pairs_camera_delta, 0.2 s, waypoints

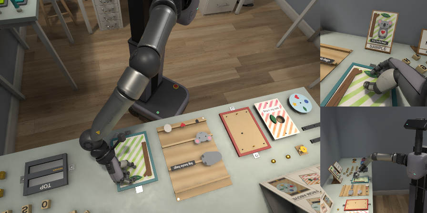R -95 240 662, 60 29 75, 9 91 -42, 14, tips 12 21 104, 13 58 105, 5 36 62, -8 34 55. Base. Camera 1526, 5 -48 -88

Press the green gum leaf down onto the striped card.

position x=+1 y=-5 z=-5 rotation rx=+0.5 ry=-0.2 rz=+0.1 grip=+1 thumb thumb_x=+0 thumb_y=-1 thumb_z=+0 index index_x=-1 index_y=+0 index_z=+0 middle middle_x=+0 middle_y=+0 middle_z=+0 ring ring_x=+0 ring_y=+0 ring_z=-1 | base forward=+0 left=+0 turn_left=+0.0
